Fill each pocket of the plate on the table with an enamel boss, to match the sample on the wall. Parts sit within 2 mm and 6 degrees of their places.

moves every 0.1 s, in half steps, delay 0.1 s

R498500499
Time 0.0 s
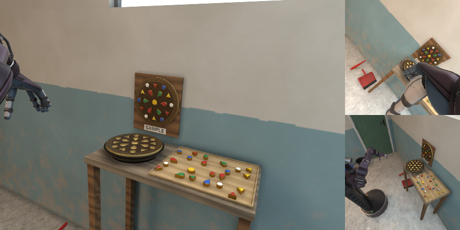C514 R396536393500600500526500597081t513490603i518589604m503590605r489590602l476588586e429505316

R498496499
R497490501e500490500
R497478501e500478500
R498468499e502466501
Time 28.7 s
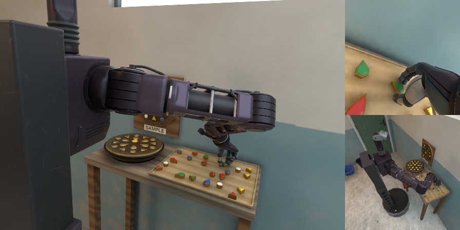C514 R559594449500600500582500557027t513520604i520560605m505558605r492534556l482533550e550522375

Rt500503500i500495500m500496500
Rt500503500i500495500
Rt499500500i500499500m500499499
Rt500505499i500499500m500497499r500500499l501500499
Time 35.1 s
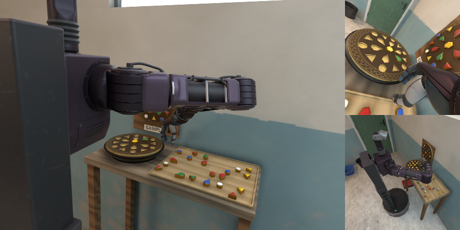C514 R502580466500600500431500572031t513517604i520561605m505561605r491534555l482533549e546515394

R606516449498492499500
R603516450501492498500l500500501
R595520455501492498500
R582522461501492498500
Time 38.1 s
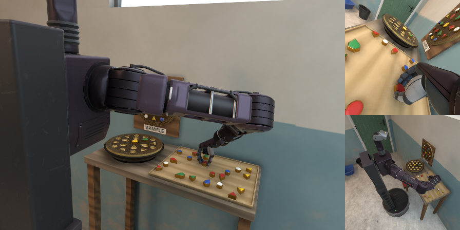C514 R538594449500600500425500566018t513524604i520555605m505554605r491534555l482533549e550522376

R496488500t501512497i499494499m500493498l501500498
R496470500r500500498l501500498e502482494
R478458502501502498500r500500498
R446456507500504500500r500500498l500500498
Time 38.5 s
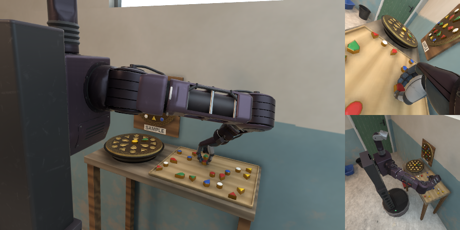C514 R537590449500600500425500566017t513524604i520554605m505554605r492533552l483533547e550520375

R413462513500508500500
R389466519500510500500t500512496r500500498l500500498
R376472520500510500500e498480533
R372476521500510500500
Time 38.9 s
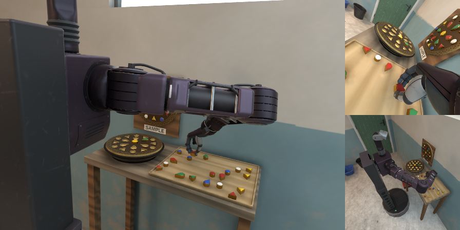C514 R519583452501600500429501570017t513524604i520554605m505554606r492533550l482533545e550516378

R372478521499510502500r500501498l500501499
R372480521499510502500
R372484519499510502500
R372486519502510501500
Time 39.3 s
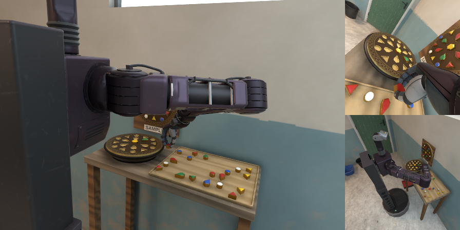C514 R493579456501600499434501575017t513524604i520554605m505554606r492534548l482534544e547514393

R370490520502512501500
R370492520500512500500
R376496520499510502500
R389502519501510503500e435524584
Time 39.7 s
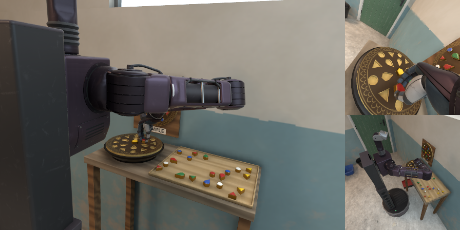C514 R466577461501600499439501580017t513524604i520554605m505554606r492534548l482534544e536518413

R415508514502508501500
R442514505
R467516502500502500500
R487516501
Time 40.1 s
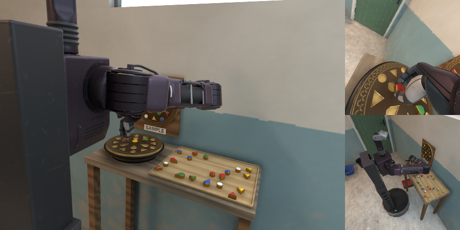C514 R451579463500600500443500582017t513524604i520554605m505554606r492534548l482534544e527523423

R496512500
hold
hold
R498500499
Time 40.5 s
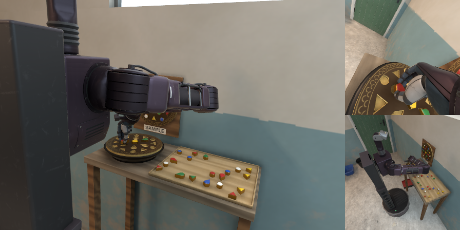C514 R450581464500600500443500582017t513524604i520554605m505554606r492534548l482534544e526524423

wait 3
R496502500500502500500
R493506502
R494508500
R498510499
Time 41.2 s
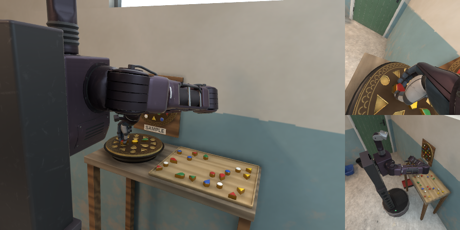C514 R450582464500600500444500583017t513524604i520554605m505554606r492534548l482534544e526525423

R498510499
R498508499
hold
hold
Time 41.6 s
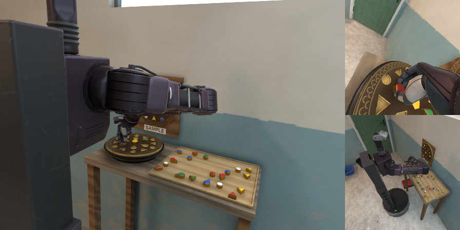C514 R450584464500600500444500583017t513524604i520554605m505554606r492534548l482534544e526526423

R498502499t500509498i500496499m500495498r500501499l500501500
R498502499500498500500t500503499i500499499m500498499r500501500
Rt500499500i500501500m500501500r500499500l500499500
R498498499t500497500i500504500m500503500r500499500l500499500
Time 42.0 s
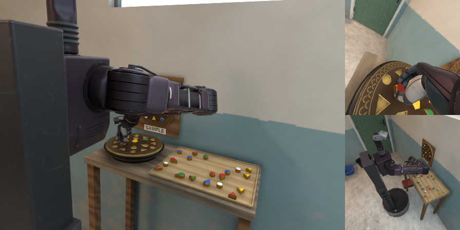C514 R450584464500600500443500582018t513523604i520554605m505554605r492535548l482534543e526526423

R503482497t500496500i500505500m500506500
R513468490t500494500i500506500m500509500r500500503l500500503
R542472476t500496500m500506500r500499503
R571484461m500502500r500500506l500501504
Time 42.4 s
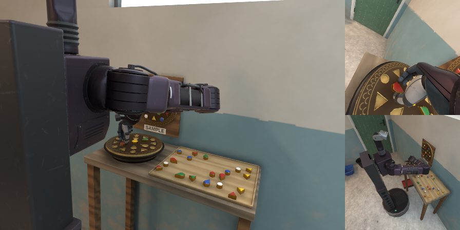C514 R454580462500600500443500582031t513518604i520561605m505562605r492533550l482533546e530523420

R598492446500498500500l501500503e576474405
R615496437500496500500l501499503e579466380
R621498433500496500500r500500502
R618502434498496499500
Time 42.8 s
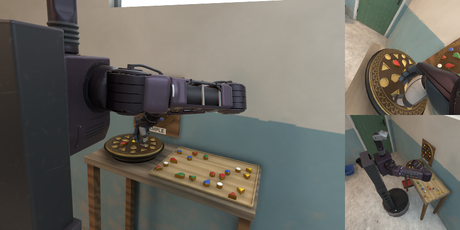C514 R476579450500600501442499581032t513517604i520562605m505561605r492533554l482533549e545518396

R620504435498494499500l500500501
R620504435
R622506436501496498500
R622508434499496497500
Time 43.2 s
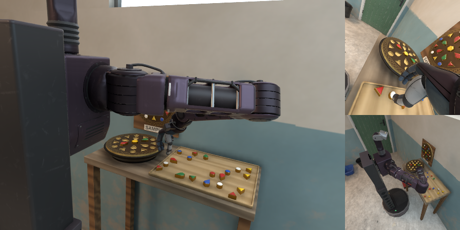C514 R502580436500600501439499579032t513517604i520562605m505561605r492533555l482533550e551515365

R622508436498496499500
R621510438498496499500
R622510436498494499500
R622512436498494499500
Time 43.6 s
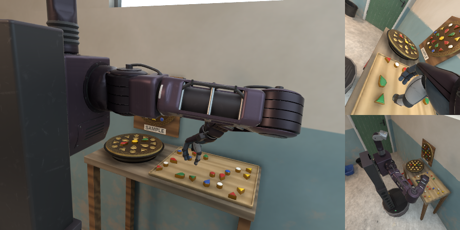C514 R527582422500600500437500577032t513517604i520562605m505561605r492533555l482533550e547516344

R621512438e481510456
R621516438498496499500
R608516443
R592518450499496497500
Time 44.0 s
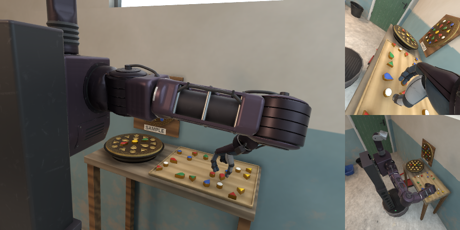C514 R551585409499600500435499576032t513517604i520562605m505561605r492533555l482533550e544517337

R567518466
R545520479
R521516491498498499500
R505512498
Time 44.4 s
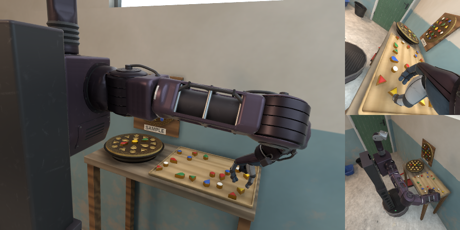C514 R562589403500600501433499575032t513517604i520562605m505561605r492533555l482533550e545517339

hold
hold
R499500502
hold
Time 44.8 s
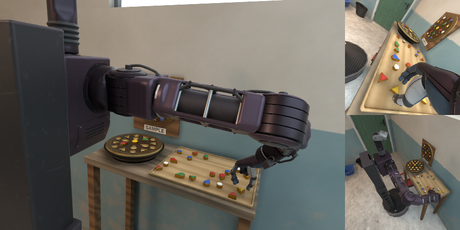C514 R562589403500600500433500574032t513517604i520562605m505561605r492533555l482533550e545517340

hold
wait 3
R497498503
hold
hold
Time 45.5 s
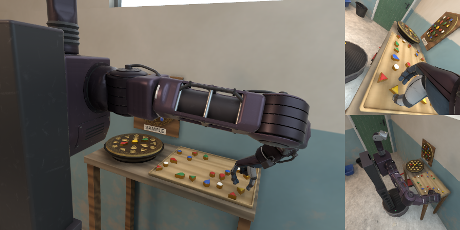C514 R562589404500600500433500574032t513517604i520562605m505561605r492533555l482533550e545517340

hold
R498512499500504500500t500502500i500499500m500499500
R498524499500506500500t500506499i500497499m500497499r500501499l500500499
R498522499500506500500t500501500i500499500m500499500r500501500l501500500
R497514501t500505500i500497500m500497500r500500499l500500499
